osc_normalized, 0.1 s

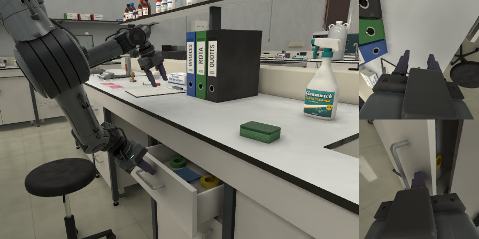R 401 -80 99, 66 18 -73, 70 19 68, 0. L 513 230 362, 37 10 -92, -89 -24 -38, 49. Base. Camera 265 -859 505, 29 92 -28, 95 -30 -2

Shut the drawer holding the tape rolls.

[0.130, 0.032, -0.003, 0.029, -0.069, 0.003, 1.00, 0.000, 0.000, 0.000, 0.000, 0.000, 0.000, -0.05, 0.000, 0.000, 0.000]
